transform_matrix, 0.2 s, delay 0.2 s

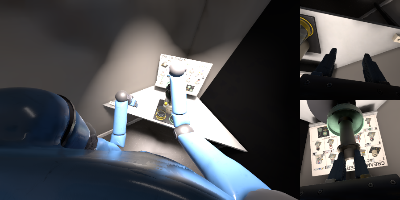R 638 24 1236, 64 0 -77, 0 100 0, 22. L 450 289 1022, 34 0 -94, 0 100 0, 60. Base. Camera 98 23 1715, 53 18 -83, 32 -95 0
right matrix: -0.766 0.003 0.643 0.638 0.003 1.000 -0.001 0.024 -0.643 0.001 -0.766 1.236; gripper: 0.022
left matrix: -0.939 0.005 0.345 0.450 0.004 1.000 -0.004 0.289 -0.345 -0.002 -0.939 1.022; gripper: 0.060
base: 0.000 0.000 0.000

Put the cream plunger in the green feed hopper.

right matrix: -0.766 0.003 0.643 0.637 0.003 1.000 -0.001 0.023 -0.643 0.001 -0.766 1.229; gripper: 0.000
left matrix: -0.939 0.005 0.345 0.450 0.004 1.000 -0.003 0.289 -0.345 -0.002 -0.939 1.022
